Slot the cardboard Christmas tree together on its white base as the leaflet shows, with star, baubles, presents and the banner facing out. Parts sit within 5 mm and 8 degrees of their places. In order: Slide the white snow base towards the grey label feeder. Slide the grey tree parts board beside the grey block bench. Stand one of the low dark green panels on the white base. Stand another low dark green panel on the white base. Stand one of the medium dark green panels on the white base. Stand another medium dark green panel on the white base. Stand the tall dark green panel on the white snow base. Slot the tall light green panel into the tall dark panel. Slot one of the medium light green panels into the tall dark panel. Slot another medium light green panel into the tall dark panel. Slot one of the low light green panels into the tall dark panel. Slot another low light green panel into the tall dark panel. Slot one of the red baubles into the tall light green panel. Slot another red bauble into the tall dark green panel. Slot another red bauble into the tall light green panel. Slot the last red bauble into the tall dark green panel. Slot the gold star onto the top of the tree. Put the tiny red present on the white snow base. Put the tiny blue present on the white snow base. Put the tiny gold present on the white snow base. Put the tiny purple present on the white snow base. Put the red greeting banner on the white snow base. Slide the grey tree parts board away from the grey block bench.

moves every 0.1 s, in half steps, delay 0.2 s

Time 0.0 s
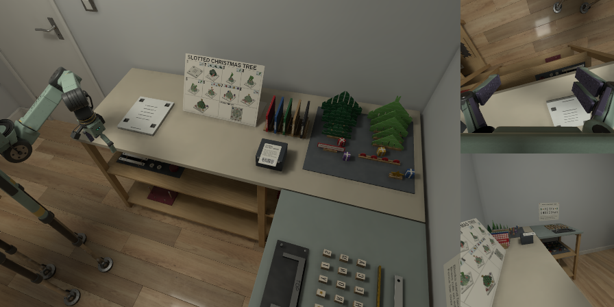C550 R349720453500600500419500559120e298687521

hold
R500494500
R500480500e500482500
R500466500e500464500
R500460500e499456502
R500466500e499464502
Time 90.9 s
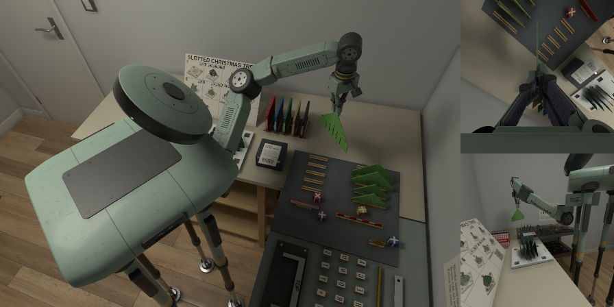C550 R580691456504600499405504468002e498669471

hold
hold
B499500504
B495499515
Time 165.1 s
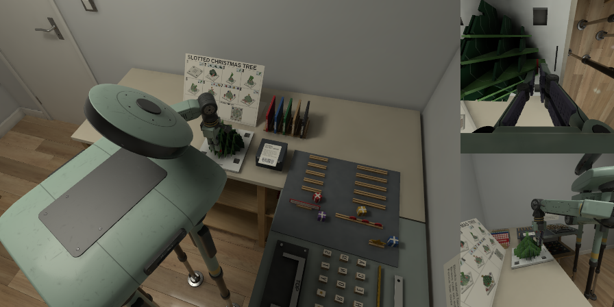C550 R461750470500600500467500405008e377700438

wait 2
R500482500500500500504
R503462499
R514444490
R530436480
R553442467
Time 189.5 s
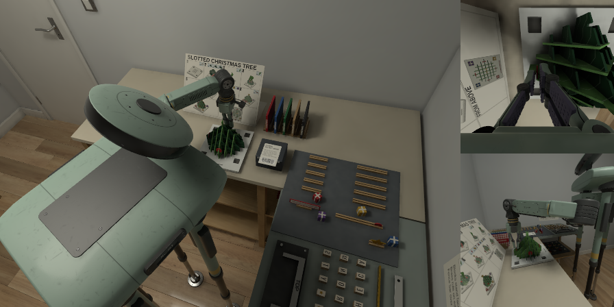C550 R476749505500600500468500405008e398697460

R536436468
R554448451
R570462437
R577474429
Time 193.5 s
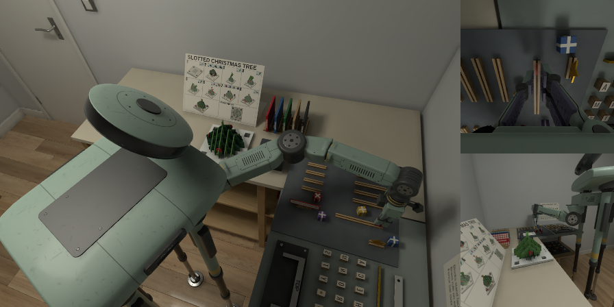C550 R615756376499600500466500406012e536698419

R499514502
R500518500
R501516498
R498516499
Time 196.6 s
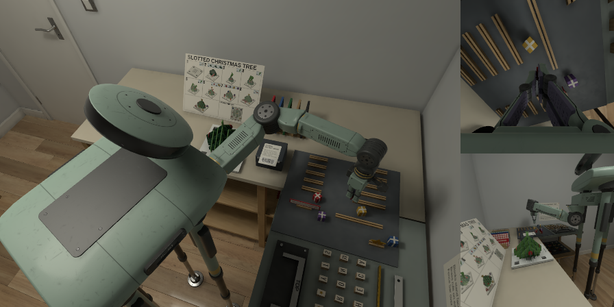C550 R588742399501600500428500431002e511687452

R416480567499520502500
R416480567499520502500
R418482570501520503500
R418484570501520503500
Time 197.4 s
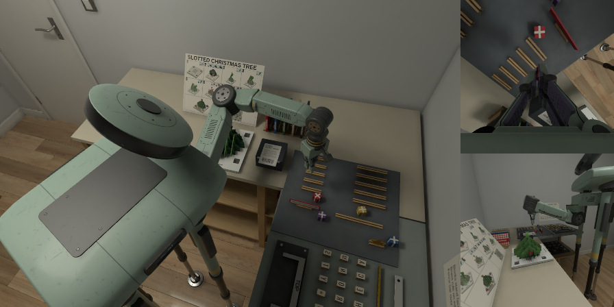C550 R555734426501600500411501455002e478687472

R418492570499520502500e397506512
R416494569501522503500e392494502
R416494569502520501500e392498496
R415496571500520500500e389494486
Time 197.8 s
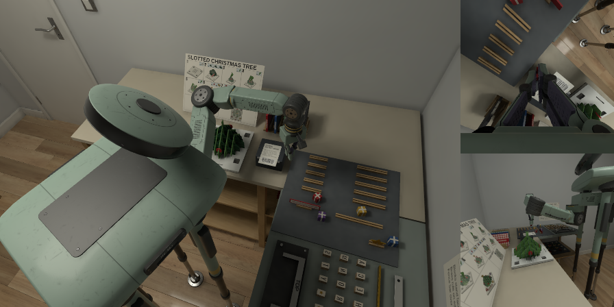C550 R535732443500600499405500470002e450689477

R416500569499522502500e398502483
R415502571499524502500e399498475
R418504570499524502500e405498470
R416508569501526503500e411510470
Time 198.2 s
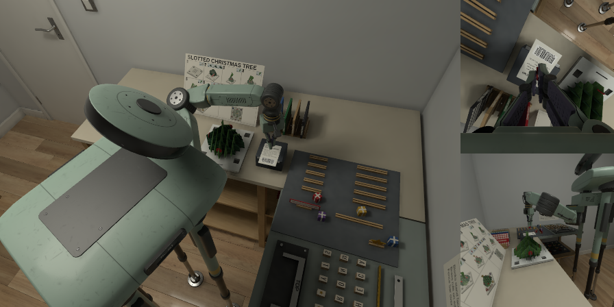C550 R519731455501600500401500483002e433690474

R416514569502528501500e415510465
R422524564500532500500e425510465
R428532558500534500500e435500461
R447538544502532501500e454510474
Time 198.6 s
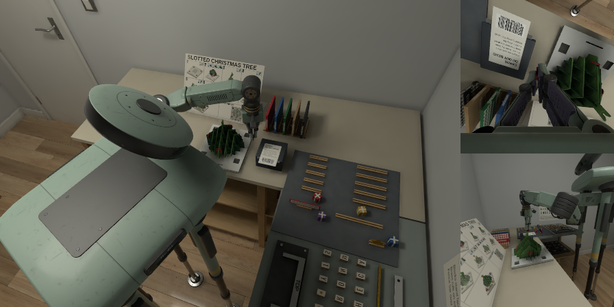C550 R501733470500600500400500502002e413691468

R465538528502528501500e473518487
R484532516502522501500e488522498
R494524506500514500500
R500512500500508500500
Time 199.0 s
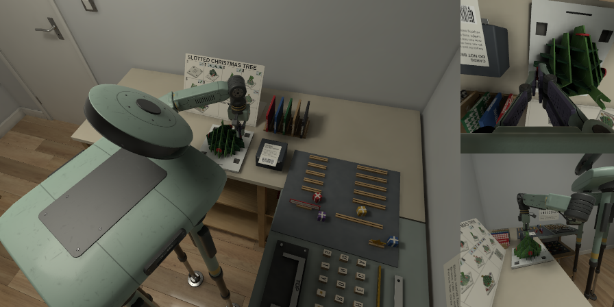C550 R489740480500600500403500526002e402694462

R500504500
hold
hold
R500502500
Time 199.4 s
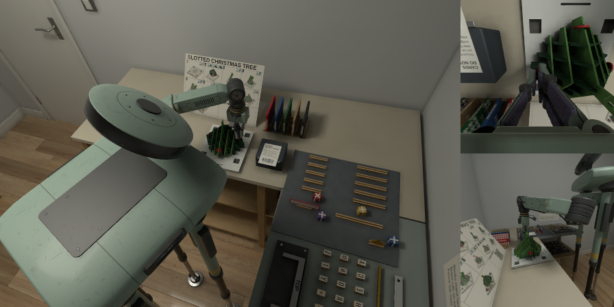C550 R489744481500600500405500533002e401696462

R500506500
R500508500
R500510500
R500510500
R500510500
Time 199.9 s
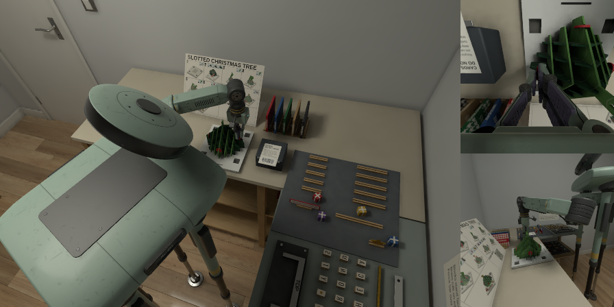C550 R489745481500600500405500532002e401697462

R500510500
R500510500
R500508500
R500508500
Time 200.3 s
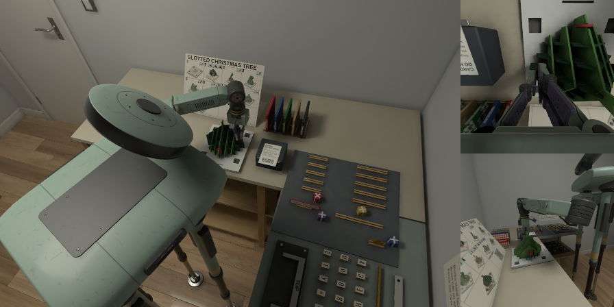C550 R489747481500600500405500532002e401698462

R500510500
R500510500
R500508500500500500510
R500504500500500500503
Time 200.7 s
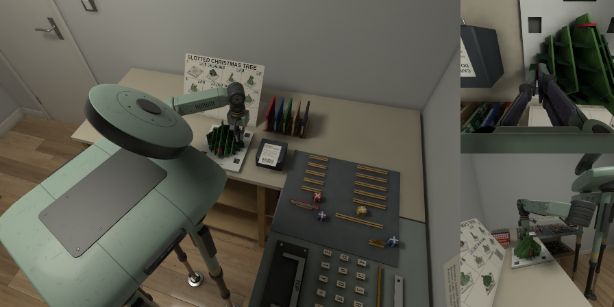C550 R489749481500600500405500532002e401699463

hold
hold
hold
hold
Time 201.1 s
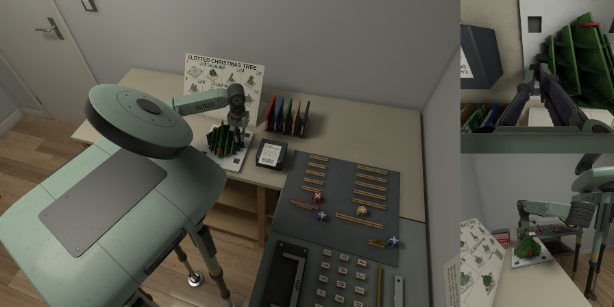C550 R489750481500600500405500532008e401699463

R500482500
R501464498500498500504
R506452494500488500500
R513446485500478500500
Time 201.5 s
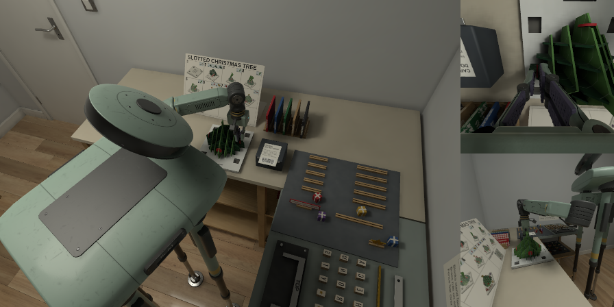C550 R489746481500600500405500532008e401698462

R532450468500470500500
R551458449500464500500
R567470432500464500500
R574480424500468500500
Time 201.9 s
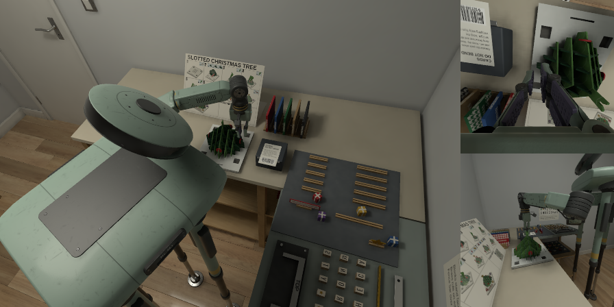C550 R493737476500600500401500515012e404692463

R579490421498472499500e576470525
R579494421498474499500e583486530
R579498421498476499500e592500533
R577502420500476500500e597502530
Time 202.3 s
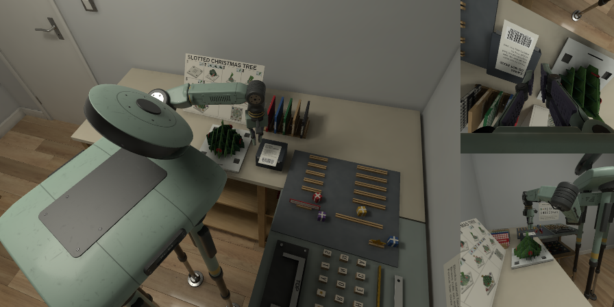C550 R509733460500600500400500492012e417682466

R577504420501478498500e605508527
R579506421499478497500e608508519
R579508421498478499500e609500509
R579508421500480500500e614508505
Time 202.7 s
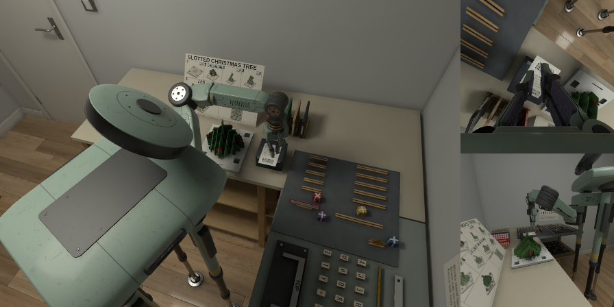C550 R526733442500600501403500475012e439682473

R577510420501482498500e613506496
R577512420499480497500e611512489
R577512420499480497500e614518481
R577514422500480500500e609510471
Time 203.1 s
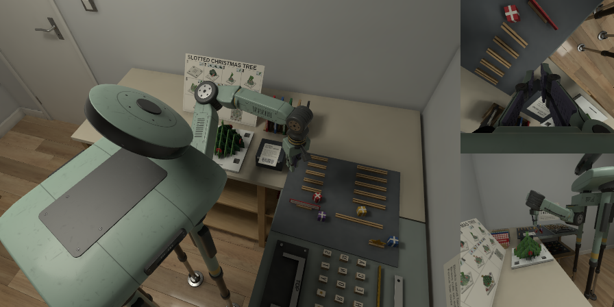C550 R543735425500600500408500461012e464682473

R577514422500480500500
R579514421501480498500
R580514419499480497500
R579516421499480497500e596524448
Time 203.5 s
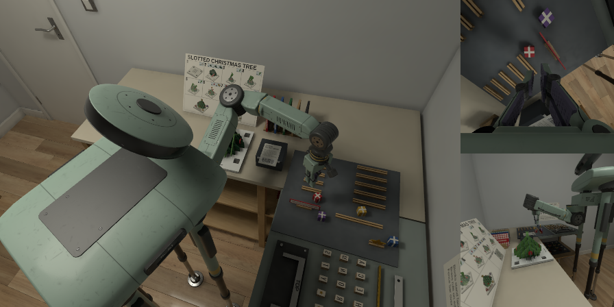C550 R559738409499600500415499447012e487684467

R578516423501480498500e592534444
R578518423501478498500
R579518421501478498500
R579520421499476497500
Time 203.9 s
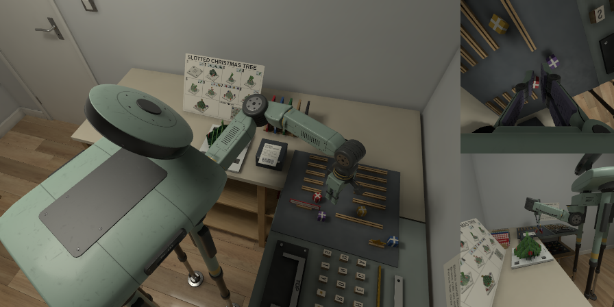C550 R576741392499600500424499435012e508687455

R578520423499474497500
R578520423499472497500
R575522426501470496500
R572522431501466496500
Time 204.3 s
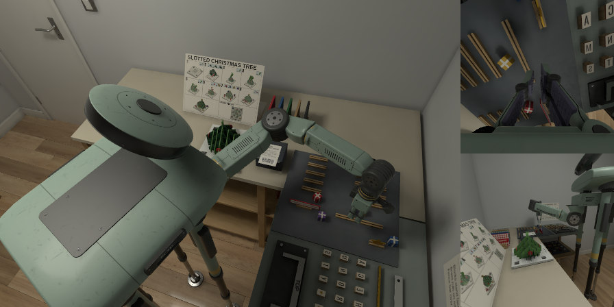C550 R594746372499600500439499421012e528690432

R558518446499466497500
R539512465499470497500
R520508484501476498500
R510504495501484498500
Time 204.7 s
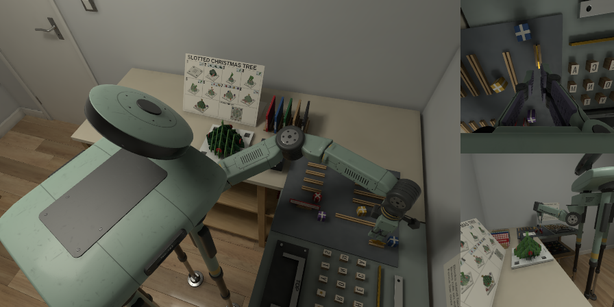C550 R605750361499600500457499410012e535693418

hold
hold
hold
hold
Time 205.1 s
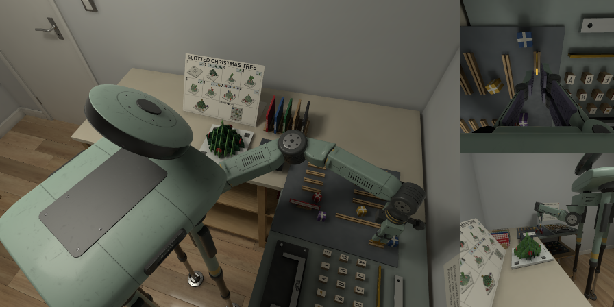C550 R607750359500600500466500406012e536694414

R499506502500498500500
R499516502
R500522500
R500524500
R500524500
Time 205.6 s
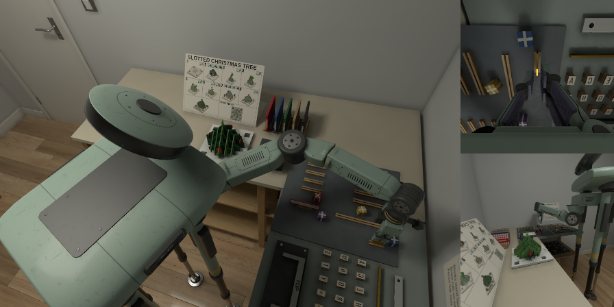C550 R607752360500600500467500406012e536695415

R500522500
R500516500
R500510500
hold
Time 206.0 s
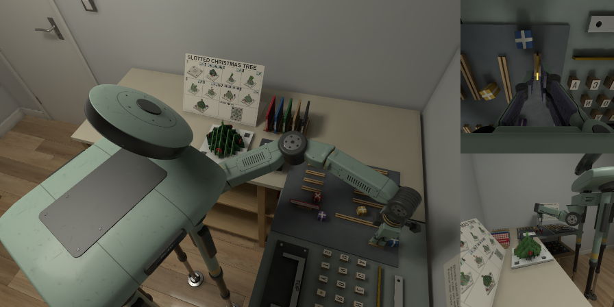C550 R607757360500600500467500406012e537696416

hold
R500500500498500499488
hold
R500500500500500500500
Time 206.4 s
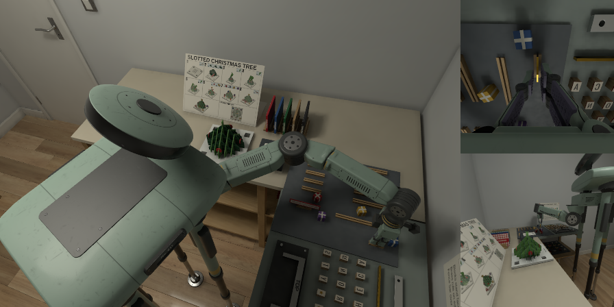C550 R607758360500600500467500406012e537697416

hold
hold
hold
hold
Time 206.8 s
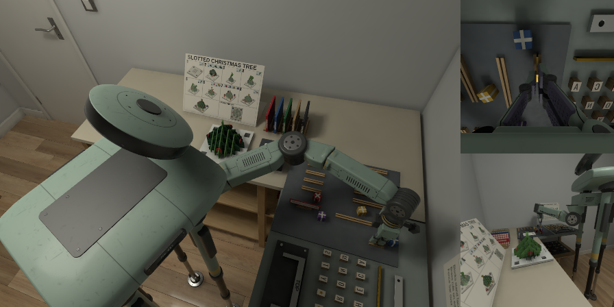C550 R607758360500600500467500406003e537697416

hold
R500484500
R497466503
R485452514
R470452528
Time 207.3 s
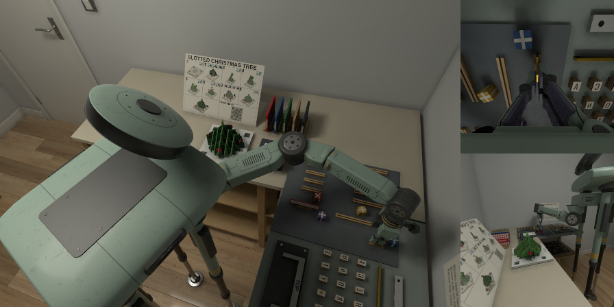C550 R607756360500600500466500406002e536695416

R451450545
R437450557
R429454567
R423456571
